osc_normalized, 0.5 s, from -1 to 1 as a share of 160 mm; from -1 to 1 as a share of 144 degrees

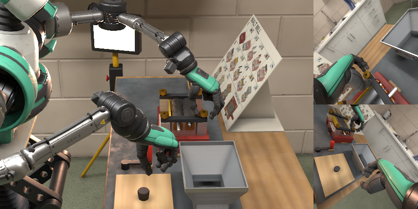R 414 -269 203, 0 0 -100, 82 57 0, 18, tips 15 31 124, 23 63 125, 6 64 125, -10 40 66, -21 39 60. L 570 67 148, -1 -1 -100, -95 30 0, 31, tips 15 -24 124, 24 -70 125, 6 -70 125, -10 -40 66, -21 -39 59. Base. Camera 385 -1152 858, 3 87 -49, 100 -4 0

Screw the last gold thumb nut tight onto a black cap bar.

[0.000, 0.000, 0.000, 0.000, 0.000, 0.000, 0.62, 0.000, 0.000, 0.000, 0.000, 0.000, 0.000, 0.000, 0.000, 0.000, 0.000, 0.000, 0.000, 0.000, 0.000, 0.000, 0.001, 0.004, 0.001, 0.001, 0.004, 0.426, 0.53, 0.001, -0.024, 0.000, 0.001, 0.030, 0.001, 0.003, 0.022, 0.001, 0.000, 0.000, 0.000, 0.000, 0.000, 0.000, 0.000, 0.000, 0.000]
